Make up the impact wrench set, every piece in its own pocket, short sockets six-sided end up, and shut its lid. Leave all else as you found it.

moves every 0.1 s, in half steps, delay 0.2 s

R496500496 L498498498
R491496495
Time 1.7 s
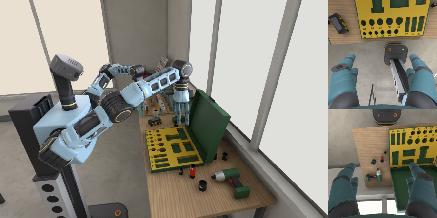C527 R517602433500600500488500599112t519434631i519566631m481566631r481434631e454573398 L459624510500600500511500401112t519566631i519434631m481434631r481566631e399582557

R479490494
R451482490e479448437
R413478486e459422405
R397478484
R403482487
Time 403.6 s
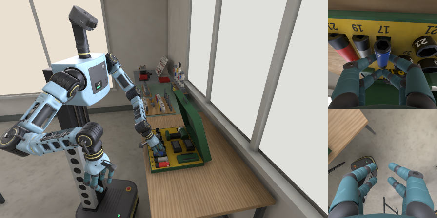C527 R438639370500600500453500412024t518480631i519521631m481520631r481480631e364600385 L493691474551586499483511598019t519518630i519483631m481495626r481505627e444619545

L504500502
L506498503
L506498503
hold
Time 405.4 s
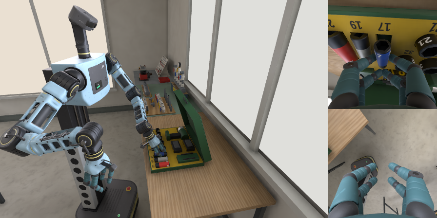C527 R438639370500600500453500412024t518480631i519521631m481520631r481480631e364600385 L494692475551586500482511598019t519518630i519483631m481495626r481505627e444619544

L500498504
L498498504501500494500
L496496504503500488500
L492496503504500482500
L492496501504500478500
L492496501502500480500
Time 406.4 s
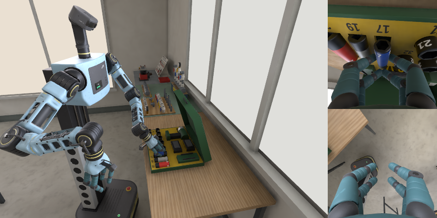C527 R438639370500600500453500412024t518480631i519521631m481520631r481480631e364600385 L493691475562579502484510598019t519518630i519483631m481495626r481505627e442620543

Lt500477490i501537478m500522486r500478486
Lt500488496i500519492m500511494r500489494
Lt500501500i500499500m500499500r500501500
Lt500502500i500498500m500498500r500502500
Lt500504500i500496500m500496500r500504500
Lt500504500i500496500m500496500r500504500
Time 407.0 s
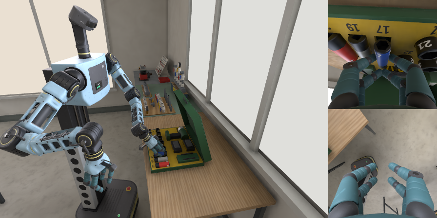C527 R438639370500600500453500412024t518480631i519521631m481520631r481480631e364600385 L493691475562579502484511598022t519519631i519481631m481493627r481506627e442620543

Lt500502500m500490502r500510502
Lt500501500m500489503r500511503
Lm500490503r500511503
Lm500493502
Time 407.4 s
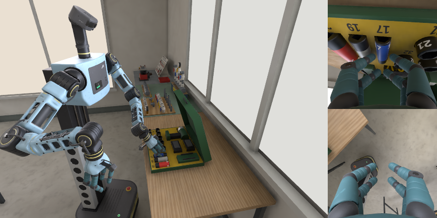C527 R438639370500600500453500412024t518480631i519521631m481520631r481480631e364600385 L493691475562579502484511598030t519523631i519477631m481487628r481513628e442620543

Lr500505501
Lm500497501r500503501
hold
hold
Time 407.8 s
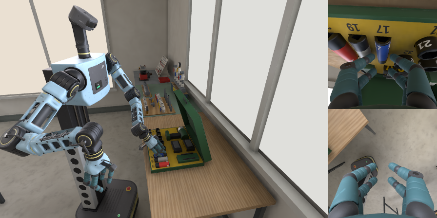C527 R438639370500600500453500412024t518480631i519521631m481520631r481480631e364600385 L493691475562579502484511598030t519523631i519477632m481478631r481522631e442620543

L492476501t500508500i500493499m500492500r500508500
L486450502502502500500t500509500i500491499m500490500r500509500
L483416506509510505500i500492500m500492500
L484390514519522510500
L491364523530538520500
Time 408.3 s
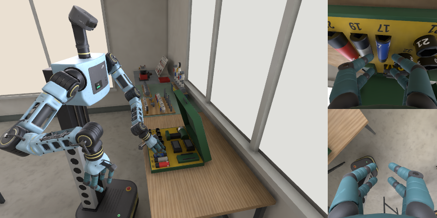C527 R438639370500600500453500412024t518480631i519521631m481520631r481480631e364600385 L492687475562579502484510598043t519530631i519471631m481471631r481529631e443620546

L496348532539550527500e568446542
L502338536543560533500
L505334541542566535500
L507332543540572537500
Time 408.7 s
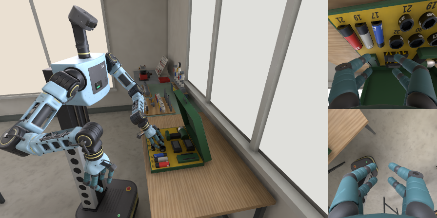C527 R438639370500600500453500412024t518480631i519521631m481520631r481480631e364601385 L491668478554584502503495600048t519532631i519468631m481468631r481532631e452614553

L511332544536576536500
L521336547532578536500
L535342550528578535500e563384529
L556352553524576533500e561364533
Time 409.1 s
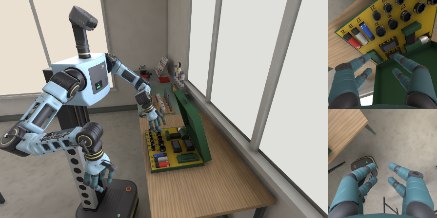C527 R438639370500600500453500412024t518480631i519521631m481520631r481480631e364601385 L492643484539592503541480589048t519532631i519468631m481468631r481532631e462602558

L580362557521574531500e548368534
L600376560515570530500
L616386564511566527500
L623398564507562525500
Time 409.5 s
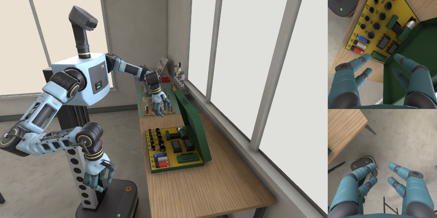C527 R438639370500600500453500412024t518480631i519521631m481520631r481480631e364600385 L500622492524597503575479563048t519532631i519468631m481468631r481532631e470583563

L626408563503558523500
L614422555502552520500
L595438547500542516500
L565464534501530508500
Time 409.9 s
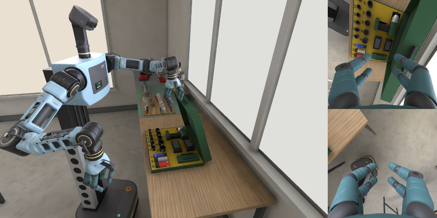C527 R438639370500600500453500412024t518480631i519521631m481520631r481480631e364600385 L519606501510599502593490534048t519532631i519468631m481468631r481532631e472571560

L538488522500518504500
hold
L505504507
hold
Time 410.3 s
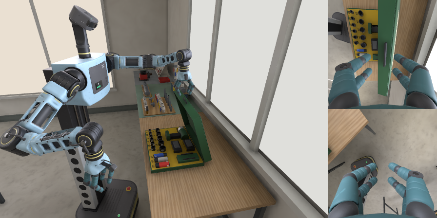C527 R438639370500600500453500411024t518480631i519521631m481520631r481480631e364600385 L530601506504600501598496519048t519532631i519468631m481468631r481532631e473566556

hold
hold
hold
L502510504
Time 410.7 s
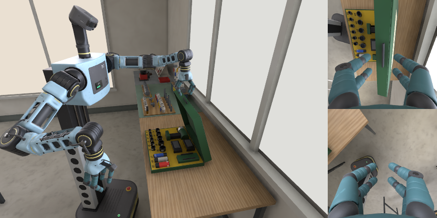C527 R438639370500600500453500412024t518480631i519521631m481520631r481480631e364600385 L530601506504600501598496518048t519532631i519468631m481468631r481532631e473566556

L507522507
L513540508
L515552506
L515556506
L513552506
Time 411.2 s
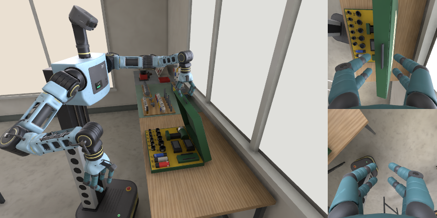C527 R438639370500600500453500412024t518480631i519521631m481520631r481480631e364600385 L532605506504600501598496518048t519532631i519468631m481468631r481532631e473568555

L509540505
L504528504500500498500
L488518501500500496500
L472512499501500494500
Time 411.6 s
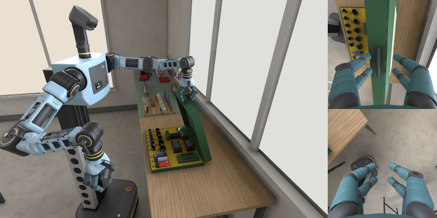C527 R438639370500600500453500412024t518480631i519521631m481520631r481480631e364600385 L534613507504600501598496518048t519532631i519468631m481468631r481532631e473570554

L452514495501500490500
L436518493504498486500
L419526489504500484500e489530559
L405534487504500482500
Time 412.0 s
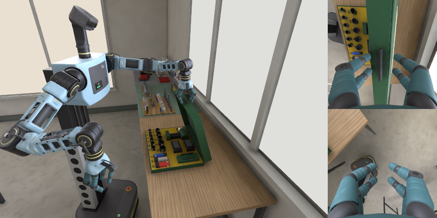C527 R438639370500600500453500412024t518480631i519521631m481520631r481480631e364600385 L530615506508600501598492518048t519532631i519468631m481468631r481532631e472574560

L395542484502500480500
L391550484502500480500
L391558484504500478500
L395564484504500478500
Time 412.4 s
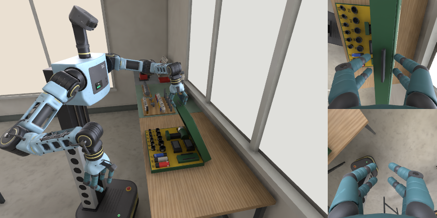C527 R438639370500600500453500412024t518480631i519521631m481520631r481480631e364601385 L517620503519598504597481518048t519532631i519468631m481468631r481532631e470579569

L399568484504500478500
L401574485504500478500
L405578485504500478500
L409582486502500478500
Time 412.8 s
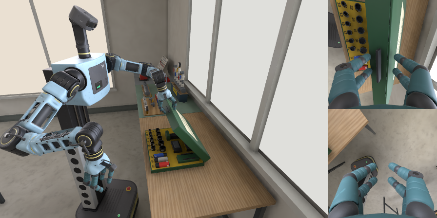C527 R438639370500600500453500412024t518480631i519521631m481520631r481480631e364601385 L502630501530595506594469517048t519532631i519468631m481468631r481532631e467586572

L415588486502500478500
L421592487502500478500
L427596490504500478500
L431600490505500476500
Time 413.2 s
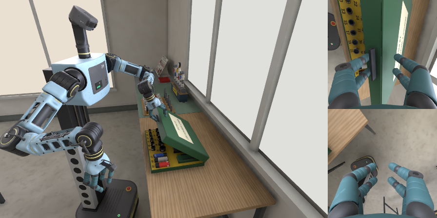C527 R438639370500600500453500412024t518480631i519521631m481520631r481480631e364600385 L489643498542591508589458517049t519532631i519467631m481467631r481532631e465593570

L437604491505500476500
L443606491503500476500
L448608494503502476500i500501499
L454608495503502476500m500502500
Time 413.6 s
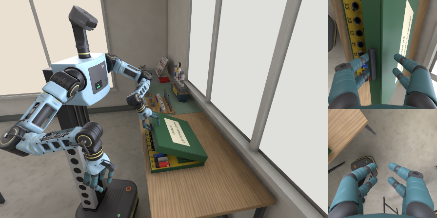C527 R438639370500600500453500412024t518480631i519521631m481520631r481480631e364600385 L479658496553584511583446515049t519532631i519467631m481467631r481532631e461602565

L462602496502502478500i500502499
L470592497502500480500i500502500
L478578499502500484500
L484562500501500488500i500502500m500502500
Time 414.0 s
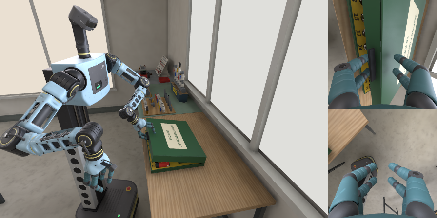C527 R438639370500600500453500412024t518480631i519521631m481520631r481480631e364600385 L473674495563577512576436514049t519532631i519467631m481467631r481532631e456610559

L488546501501500492500
L492532501m500503500
L494522501500500496500i500502500
L496516502
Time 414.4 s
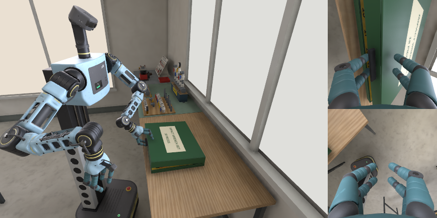C527 R438639370500600500453500412024t518480631i519521631m481520631r481480631e364600385 L470684495568573513571431513049t519532631i519467631m481467631r481532631e452614555

L496512502i500502500
L498512502500502498500
L498512502
L498512502500500496500
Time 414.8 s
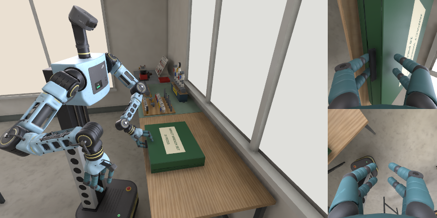C527 R438639370500600500453500412024t518480631i519521631m481520631r481480631e364600385 L470687495569571513570430513048t519532631i519468631m481468631r481532631e451615554

hold
Li500499500m500499500
hold
L498500502
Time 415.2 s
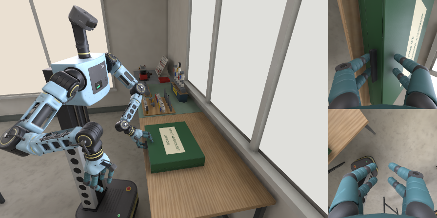C527 R438639370500600500453500412024t518480631i519521631m481520631r481480631e364600385 L470689495570570513569429513047t519532631i519469631m481470631r481532631e450615553

hold
Lm500499500
L496500502
L480498500
L462492496
L445474492
L437450491
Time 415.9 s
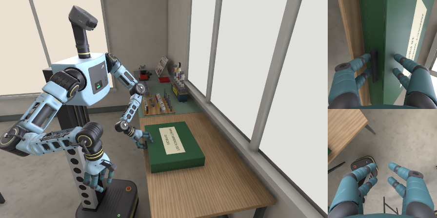C527 R438639370500600500453500412024t518480631i519521631m481520631r481480631e364600385 L469689495570570513569429513048t519532631i519468631m481468631r481532631e449616553

L450416494500500498500
L470388497e526478503
L488374501e534468504
L496374502
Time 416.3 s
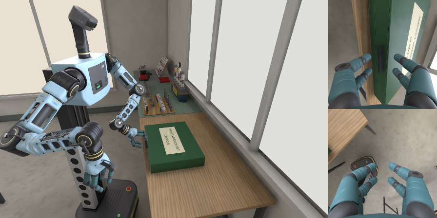C527 R437639370500600500453500412024t518480631i519521631m481520631r481480631e364600385 L460681493570570513569429513048t519532631i519468631m481468631r481532631e450616553

L498392502e535464496
L500416502e552438472
L500446502e548440467
Le535452472
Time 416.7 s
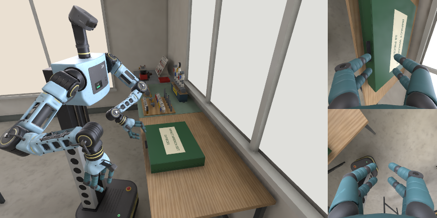C527 R438639370500600500453500412024t518480631i519521631m481520631r481480631e364600385 L459663493570570513569429513048t519532631i519468631m481468631r481532631e456610553

hold
hold
hold
hold
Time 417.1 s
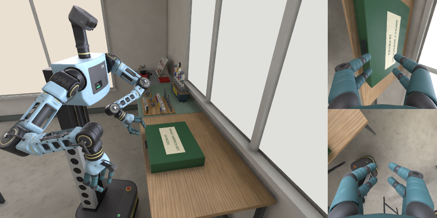C527 R438639370500600500453500412024t518480631i519521631m481520631r481480631e364600385 L460658493570570513569428513048t519532631i519468631m481468631r481532631e460604549

hold
hold
hold
hold
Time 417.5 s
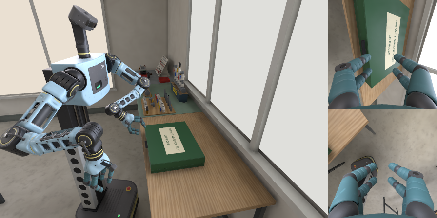C527 R438639370500600500453500412024t518480631i519521631m481520631r481480631e364600385 L460658493570570514569428513048t519532631i519468631m481468631r481532631e460604549

hold
hold
hold
hold
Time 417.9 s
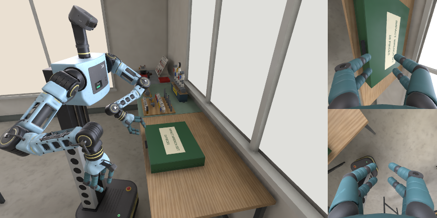C527 R438639370500600500453500412024t518480631i519521631m481520631r481480631e364600385 L460658493570570514569428513048t519532631i519468631m481468631r481532631e460604549

hold
hold
hold
hold
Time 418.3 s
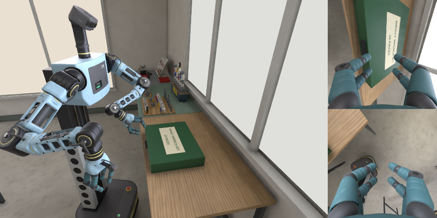C527 R438639370500600500453500412024t518480631i519521631m481520631r481480631e364600385 L460658493570570514569428513048t519532631i519468631m481468631r481532631e460604549

done
